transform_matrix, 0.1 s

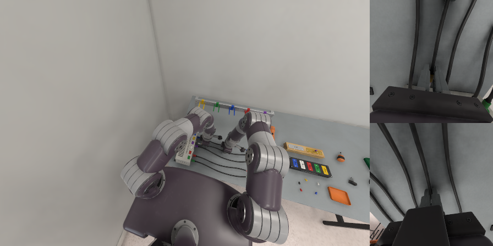R 446 -159 798, 0 0 -100, 100 -3 0, 7. L 446 -4 813, 0 0 -100, -100 -3 0, 13. Base. Camera 12 19 1688, 55 17 -82, 30 -96 0
right matrix: 0.029 1.000 0.001 0.446 1.000 -0.029 0.002 -0.159 0.002 0.001 -1.000 0.798; gripper: 0.007
left matrix: 0.026 -1.000 -0.005 0.446 -1.000 -0.026 0.004 -0.004 -0.005 0.004 -1.000 0.813; gripper: 0.013
base: 0.000 0.000 0.000

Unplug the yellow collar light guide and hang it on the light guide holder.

right matrix: 0.028 1.000 0.002 0.447 1.000 -0.028 0.001 -0.163 0.001 0.002 -1.000 0.799; gripper: 0.000
left matrix: 0.026 -1.000 0.002 0.446 -1.000 -0.026 -0.002 -0.007 0.002 -0.002 -1.000 0.797; gripper: 0.000
